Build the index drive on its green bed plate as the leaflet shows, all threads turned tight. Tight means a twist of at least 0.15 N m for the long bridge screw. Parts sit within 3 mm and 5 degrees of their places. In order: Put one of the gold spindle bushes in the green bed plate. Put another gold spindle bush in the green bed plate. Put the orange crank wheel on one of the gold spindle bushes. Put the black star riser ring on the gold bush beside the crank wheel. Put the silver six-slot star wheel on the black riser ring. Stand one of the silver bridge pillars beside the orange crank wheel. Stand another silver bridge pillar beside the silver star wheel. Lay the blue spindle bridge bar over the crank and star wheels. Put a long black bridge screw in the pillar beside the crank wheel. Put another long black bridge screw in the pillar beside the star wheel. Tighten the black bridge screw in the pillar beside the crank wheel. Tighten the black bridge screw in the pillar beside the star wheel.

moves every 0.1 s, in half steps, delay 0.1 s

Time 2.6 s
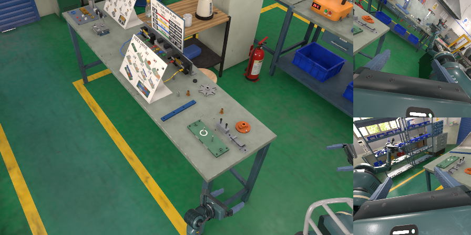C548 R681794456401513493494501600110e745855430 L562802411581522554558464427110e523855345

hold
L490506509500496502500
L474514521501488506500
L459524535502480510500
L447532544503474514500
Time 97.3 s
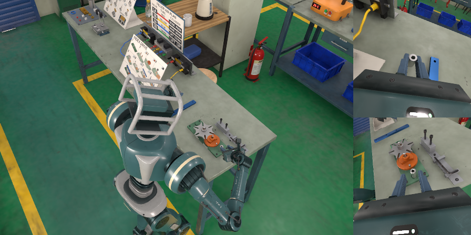C548 R567845510471554579594500535032e560829396 L512853623564553556566500425019e410824556

L544496394500534500500e482488502
L544498394500536500500e488490503
L544498394500536498500e493490506
L542496395500536498500
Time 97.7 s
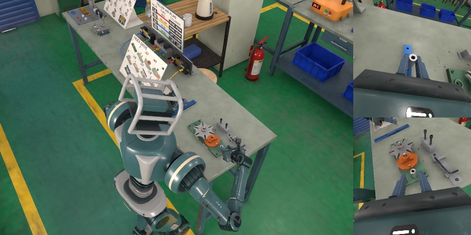C548 R567845510471554579594499535032e560829396 L521852600576553538545500411019e408822557

L541496393500536500500
L542496395500534500500
L539496400498532500500
L533498411498530500500
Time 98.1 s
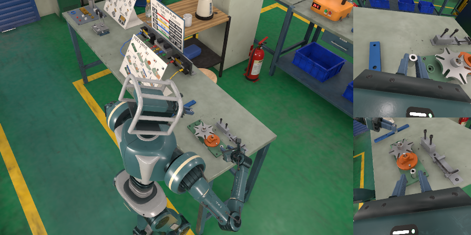C548 R567845510471554579594500535032e560829396 L529851577583553518521499402019e410822558

L522508441500520500500
L511518468500512500500
L503518487
L501508498
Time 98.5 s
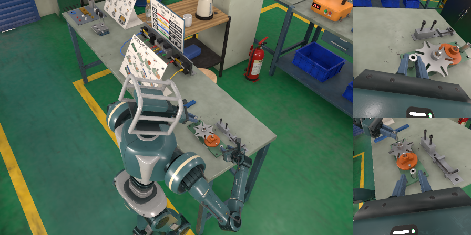C548 R567845510471554579594499535032e560829396 L533853566584553506508499400019e412823558

L500504500
hold
hold
L500502500
L500504500500500498500
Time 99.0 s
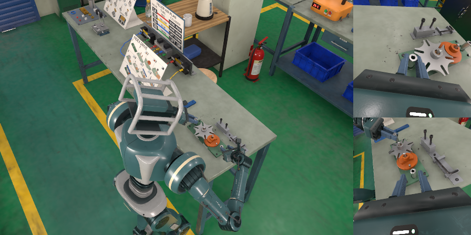C548 R567845510471554579594499535032e560829396 L534854566584553506508499400019e412823558

L500508500
L500512500
L500512500
L500510500
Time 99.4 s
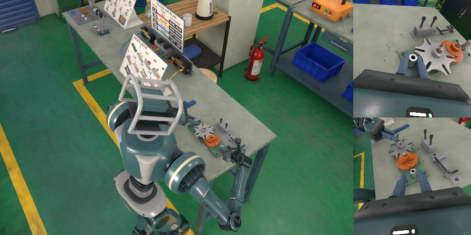C548 R567845510471554579594499535032e560829396 L533856566585553506508499400019e412824557

hold
hold
L500502500500500500510
L500502500500500500509
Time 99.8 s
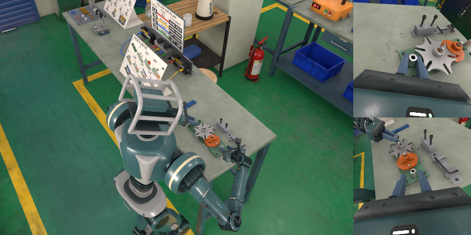C548 R567845510471554579594499535032e560829396 L534857566585553506508499400020e412824557

hold
hold
L498496500
L488480503500498502500
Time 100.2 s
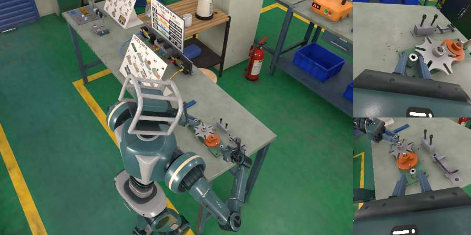C548 R567845510471554579594500535032e560829396 L533857566585553506508499400028e412824557

L475466508500494502509
L459468525497486505500e468476506
L449478544496476509514e466476502
L446490555497470511500e468484498
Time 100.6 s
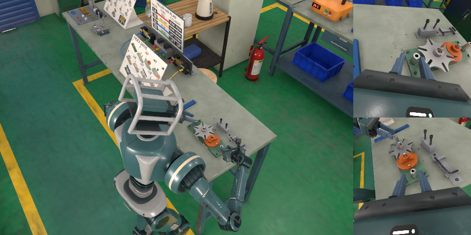C548 R567845510471554579594499535032e560829396 L525851571581556514518498402046e406819558

L446498557497468511510
L447502559495468512500
L449500558495468512500
L448502556495468512500
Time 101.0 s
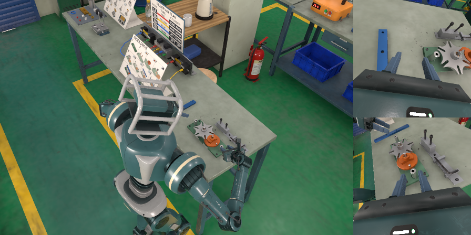C548 R567845510471554579594500535032e560829396 L514851584571564530541497409056e401817557

L448502554497470513500
L454502549497474511500
L463500540498478509503
L476500527498484507500
